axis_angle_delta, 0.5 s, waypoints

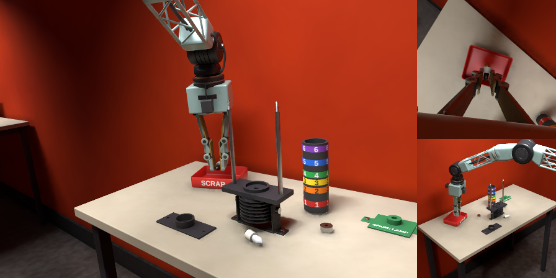R 1036 467 72, 8 4 -100, 50 -87 0, 20. Camera 296 -209 378, 70 67 -22, 67 -73 -9

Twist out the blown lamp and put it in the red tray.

position: -0.1 0.1 -3.7; rotation: -0.54 0.25 0.80 0.1; gripper: 3.4
